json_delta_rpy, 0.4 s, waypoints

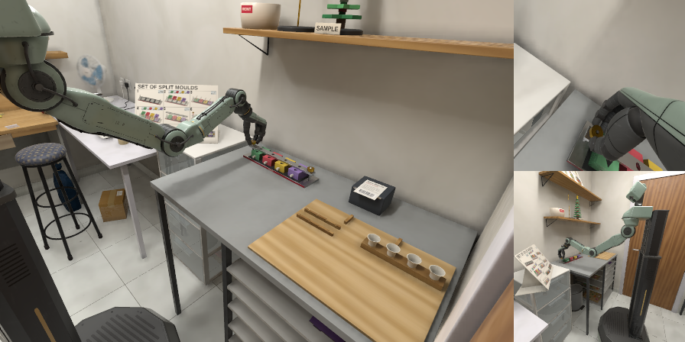R 850 -153 78, 0 0 -100, 95 -30 0, 20, tips 20 35 149, 31 75 149, 8 73 150, -13 52 68. Base. Camera -235 -773 594, 77 42 -48, 50 -87 3

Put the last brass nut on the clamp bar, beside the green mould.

{"arm": {"position": {"x": 0.4, "y": -0.7, "z": -1.0}, "grip": 0.21, "thumb": {"thumb_x": 0.0, "thumb_y": -1.0, "thumb_z": 0.0}, "index": {"index_x": 0.2, "index_y": 2.3, "index_z": 0.2}, "middle": {"middle_x": 0.0, "middle_y": 2.1, "middle_z": 0.2}, "ring": {"ring_x": 0.0, "ring_y": 0.1, "ring_z": 0.0}}}
